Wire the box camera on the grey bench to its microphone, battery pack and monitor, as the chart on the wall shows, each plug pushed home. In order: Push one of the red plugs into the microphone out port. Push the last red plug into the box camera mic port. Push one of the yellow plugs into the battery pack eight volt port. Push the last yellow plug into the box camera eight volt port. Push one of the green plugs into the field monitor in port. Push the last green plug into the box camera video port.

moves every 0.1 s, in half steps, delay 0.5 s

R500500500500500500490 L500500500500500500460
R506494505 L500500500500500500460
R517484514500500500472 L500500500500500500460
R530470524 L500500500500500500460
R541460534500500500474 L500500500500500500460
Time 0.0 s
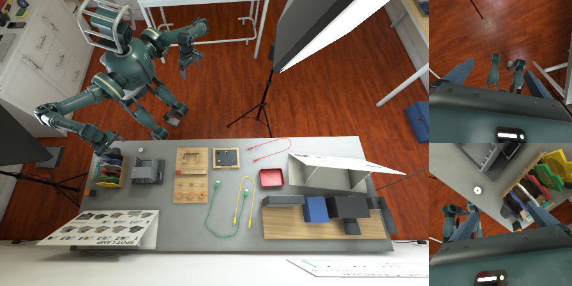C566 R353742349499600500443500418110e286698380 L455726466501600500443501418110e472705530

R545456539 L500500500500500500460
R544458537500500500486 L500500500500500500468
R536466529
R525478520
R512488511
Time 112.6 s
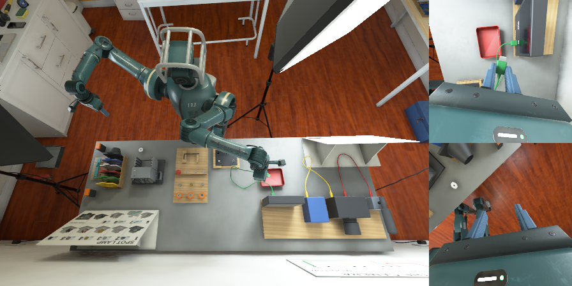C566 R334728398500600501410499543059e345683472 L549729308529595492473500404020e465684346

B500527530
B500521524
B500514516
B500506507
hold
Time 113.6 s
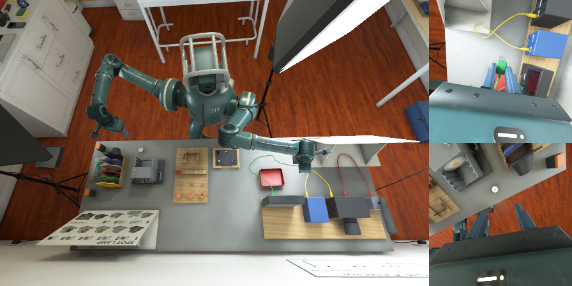C566 R365728366499600501403499526059e362683440 L593730317529596497491500400020e505684339

L538508487500516500500
L560512478500530500500
L572512475500542500500e574470495
L575514471500552500500
L575516471500556500500
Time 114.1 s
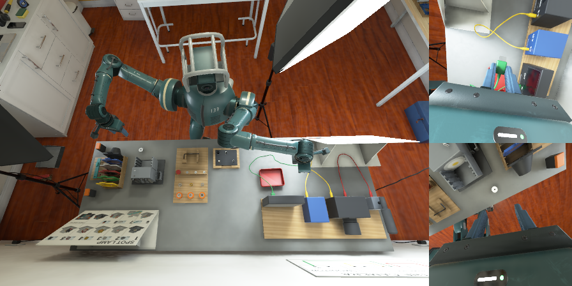C566 R365728366499600501403499526059e362683440 L593729317529596497491500400020e504685339

L575518471500556500500
L575518471498556501500e600480512
L576520473498558501500e605486517
L576520473499558498500e607498516
L576524473499556498500e607512516
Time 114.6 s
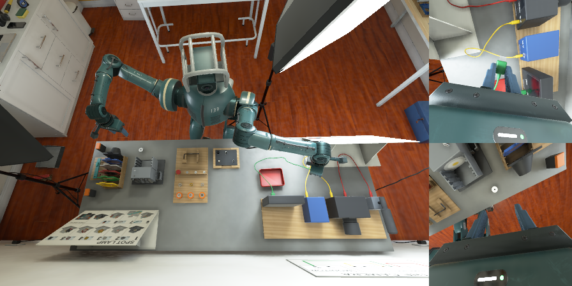C566 R365728366499600501403499526059e362683440 L610733311526596488456500410020e521679336

L576526473500556500500e611526517
L574530474500556500500e612540519
L570532475500556500500e610554519
L562538477499548498500e599564518
L551542483499538498500
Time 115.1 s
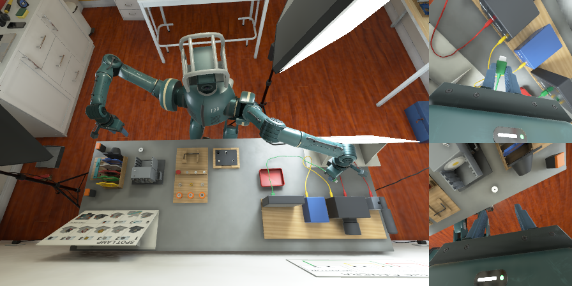C566 R365728366499600501403499526059e362683440 L631739303515596476417500445020e548676339

L535536490500526500500
L521526494500514500500
L510514497
hold
hold
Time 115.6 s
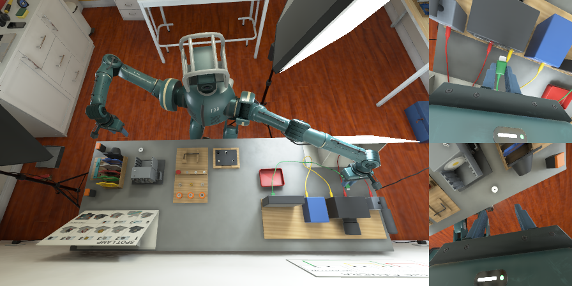C566 R365728366499600501403499526059e362683440 L649748297502596472400499491020e578688344

L496518495
L493540492
L489556491498500501500
L487562491
L489558491500498500500e495512489
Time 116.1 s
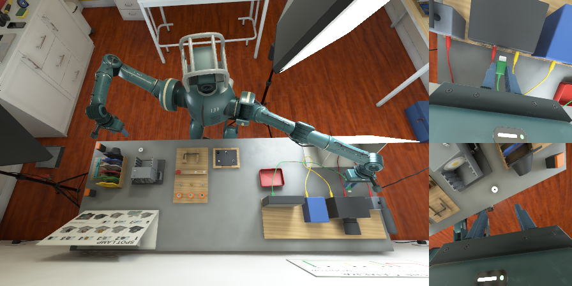C566 R365728366499600501403499526059e362683440 L653753296499596472400499500020e587698346

L493550490500498500500
L496538493
L498528494
L499514496
hold
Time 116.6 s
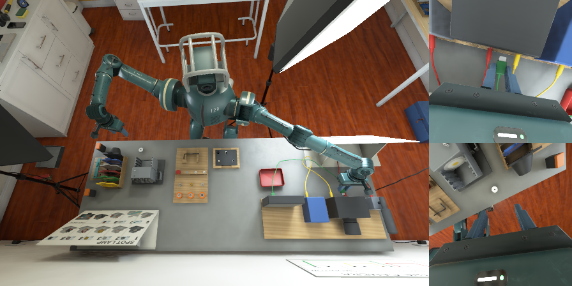C566 R365728366499600501403499526059e362683440 L651765294499596471400499500020e584700342

hold
hold
L501498496
L501498489
L500500487
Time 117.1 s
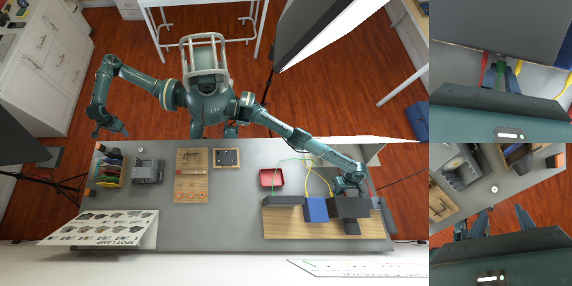C566 R365728366499600501403499526059e362683440 L650773292500596471400499499020e584703341

L500500485
L500500485
hold
hold
hold
L499498484
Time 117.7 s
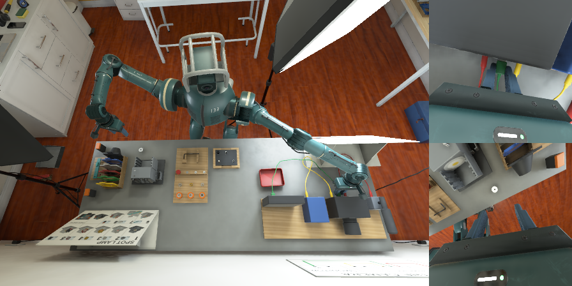C566 R365728366499600501403499526059e362683440 L650773291499596472400499499020e585705341

L499498477
L500496473
L499494475
L499494475
hold
L499496475493500498500
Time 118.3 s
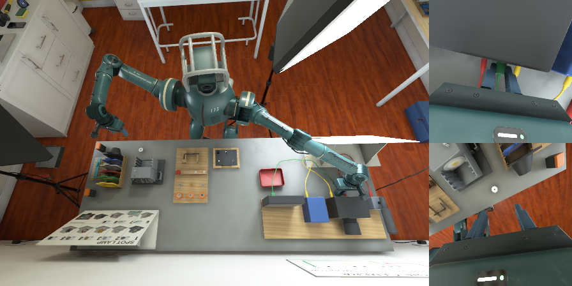C566 R365728366499600501403499526059e362683440 L650773290499596473400499499020e585706341

hold
hold
L499496484
L499498490
L499500498
L499500502
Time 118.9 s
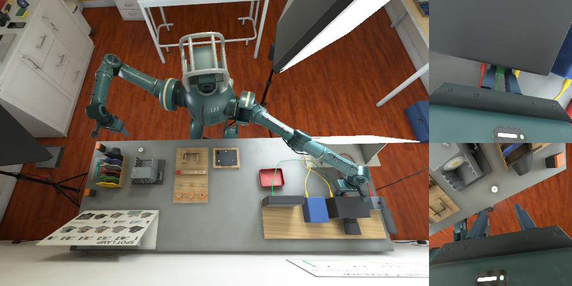C566 R365728366499600501403499526059e362683440 L650773289499597474400499499020e586709341

L499500502
hold
hold
L498500501500500500515
L499500498500500500510
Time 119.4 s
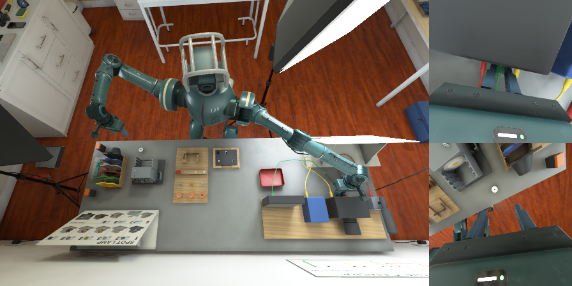C566 R365728366499600501403499526059e362683440 L650773289500596471400499499020e585707340

hold
hold
L500500500
hold
hold
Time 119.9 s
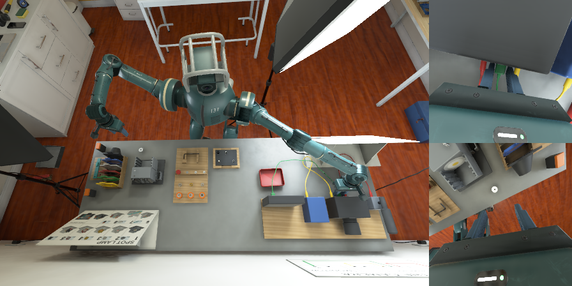C566 R365728366499600501403499526059e362683440 L650773289500596471400500499030e585706340

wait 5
L501478504
L500456506e498474509
L498434509501492498500e486456508
L495422512500480494500
L489414520500464487500
L484414530501452483500
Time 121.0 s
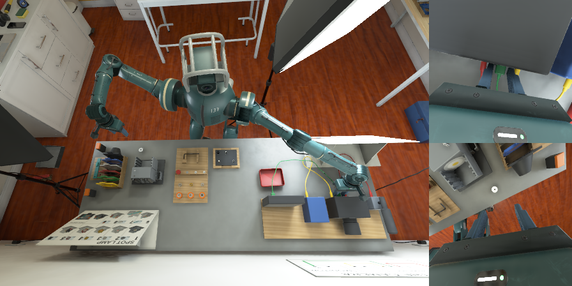C566 R365728366499600501403499526059e362683440 L650772289500596471400500499030e585706340

L478416540503446480500e399432482
L474422547503444480500e394450481
L469430551507442481500e398472478
L464436555509442483500e403494475
L461438558512444484500e411508474
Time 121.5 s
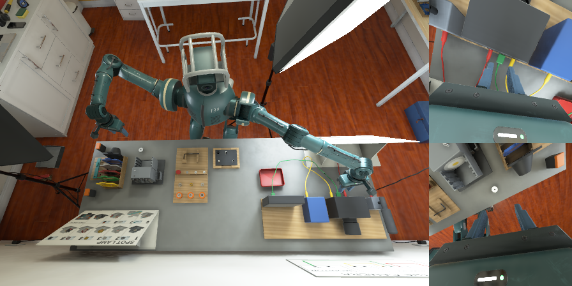C566 R365728366499600501403499526059e362683440 L648753293512595472402506480030e577693340

L460442562512444486508e424518475
L457444565514444485500e434526476
L453446568517442487500e446530479
L450450569518442490500e459530483
L446456572519444492500e470530484
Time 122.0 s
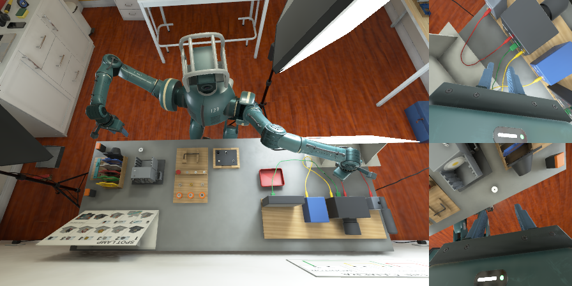C566 R365728366499600501403499526059e362683440 L640733307539592491428524435030e550681335

L446468572519448492500e475536480
L450482565517454495500e482548476
L462498549512470498500e488542481
L476508532508482500500
L488508516504492501500
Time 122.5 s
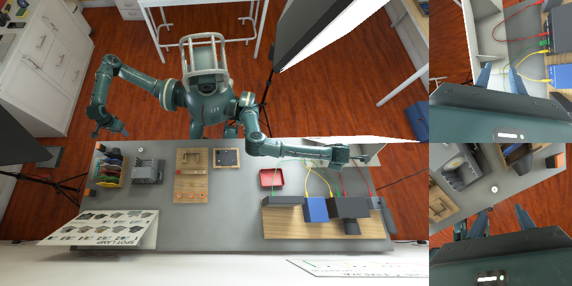C566 R365728366499600501403499526059e362683440 L628717325545586525473540412038e533687330

L495504506
hold
hold
L507516508500500500503
L516532518500500500496
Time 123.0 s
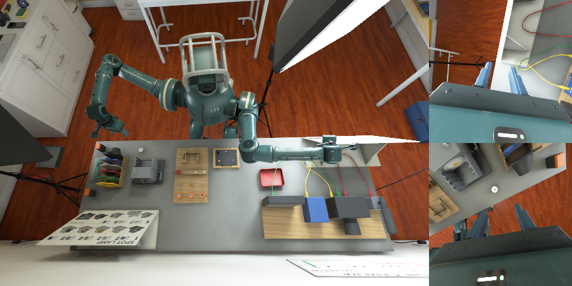C566 R365728366499600501403499526059e362683440 L618715338537580547501550413038e527696325

L523548527
L524554532500500500493
L524552532e511512495
L521544527e512508497
L516534520e510506497
L510526514
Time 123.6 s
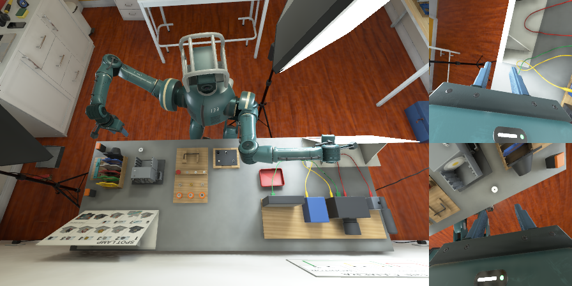C566 R365728366499600501403499526059e362683440 L619718340537580547501550413038e527698324

L506514507
L502504501500500500503
L500500500
L500500500500500500497
hold
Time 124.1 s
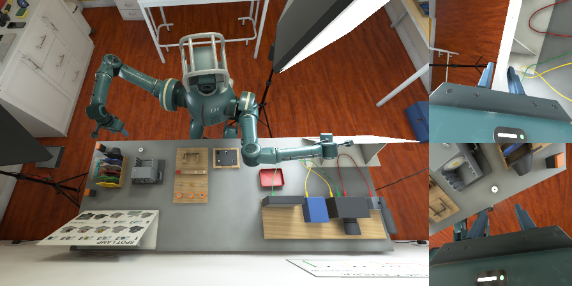C566 R365728366499600501403499526059e362683440 L625731348537580547501550414031e530701323

hold
L500500500500500500472
hold
hold
hold
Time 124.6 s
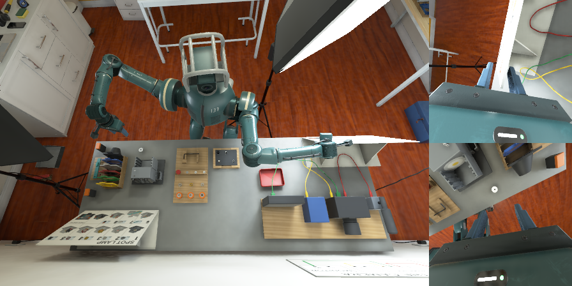C566 R365728366499600501403499526059e362683440 L625733349537580547501550413029e531702323

hold
L500500500
hold
hold
L480500497
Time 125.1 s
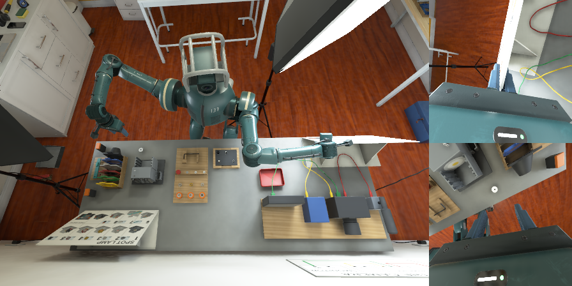C566 R365728366499600501403499526059e362683440 L625733349537580547501550413004e531702323

L458498494
L442498488
L437498483
L440498474e444510508
L445498464
L454498451
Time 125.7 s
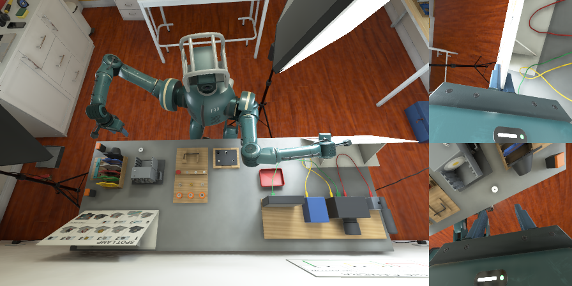C566 R365728366499600501403499526059e362683440 L623733348537581546501549413003e529702323

L462500442
L468500441
L470500442500504500500e486508502
L478500452e488500503
L483500465
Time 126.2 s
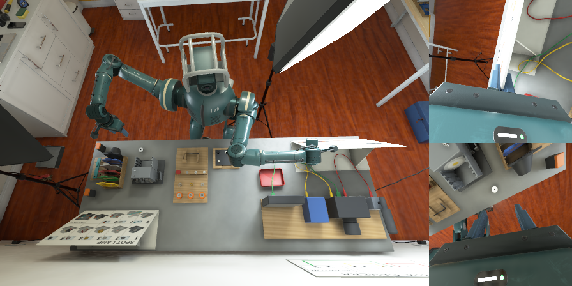C566 R365728366499600501403499526059e362683440 L607732341536580547502550413003e515705324

L491500484
L498500494
hold
hold
L500500500500502500521
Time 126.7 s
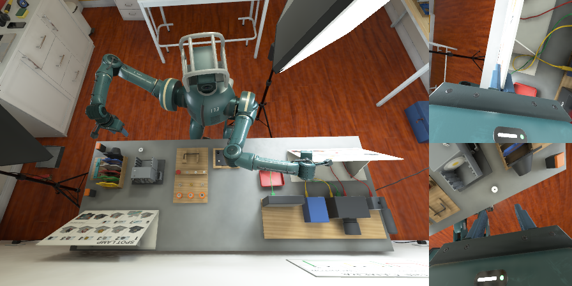C566 R365728366499600501403499526059e362683440 L599732327537580547501550414003e510708325

hold
hold
hold
hold
hold
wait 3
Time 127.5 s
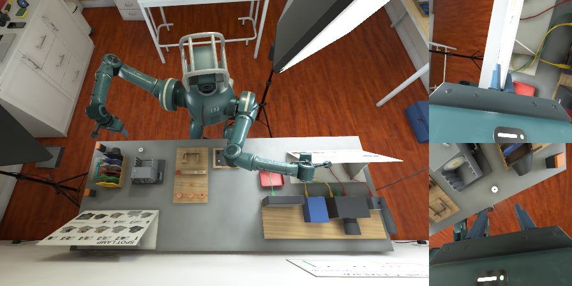C566 R365728366499600501403499526059e362683440 L599732326537580547501550413003e510708325

hold
L493484490500500500504
L484466480500500500511
L471450471
L459444468500498500507
L443448471e483478513
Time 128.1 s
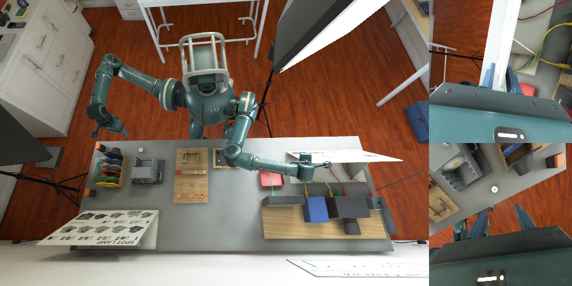C566 R365728366499600501403499526059e362683440 L599732326537580547500550414024e510708325

L433458478500500500506e468480520
L428464482
L433468484
L448476488
L467486493
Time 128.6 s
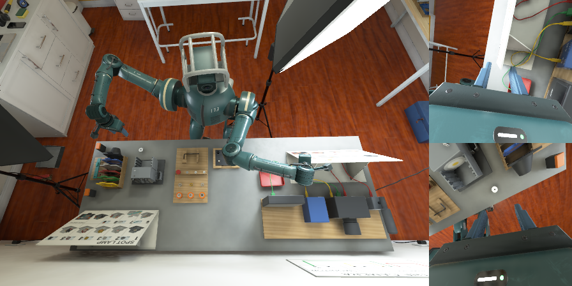C566 R365728366499600501403499526059e362683440 L593723320537580547500550414042e509705326

L482494497
L494498500500500500505
L500500500
hold
L502500499500500500497
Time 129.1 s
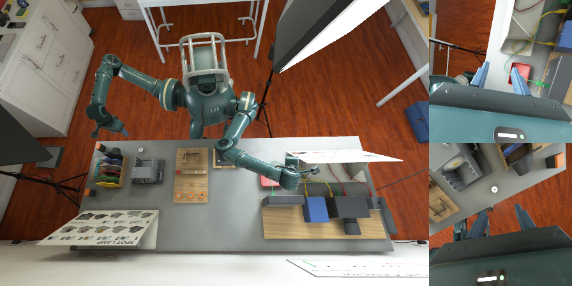C566 R365728366499600501403499526059e362683440 L576713315537580547500550414048e501702331

hold
L500500500
hold
hold
hold
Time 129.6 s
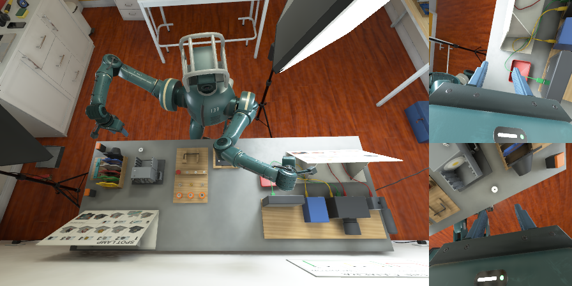C566 R365728366499600501403499526059e362683440 L574712315537580547500550414053e500702331

hold
hold
hold
hold
hold
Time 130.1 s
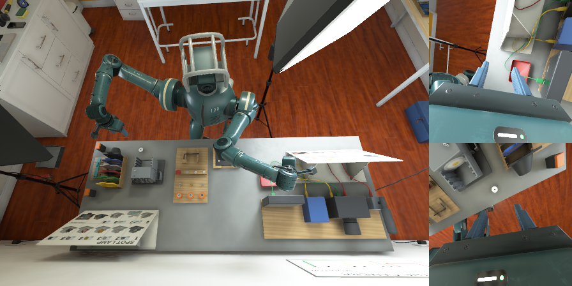C566 R365728366499600501403499526059e362683440 L574712315537580547500550414050e500702331

hold
hold
hold
hold
hold
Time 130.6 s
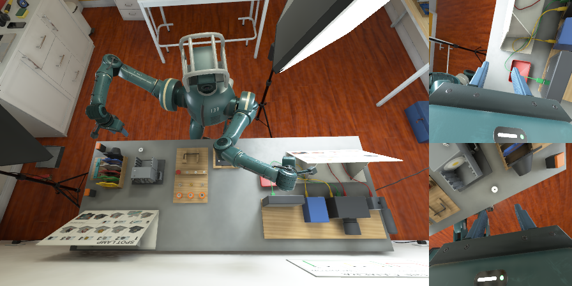C566 R365728366499600501403499526059e362683440 L574712315537580547500550414050e500702331

done
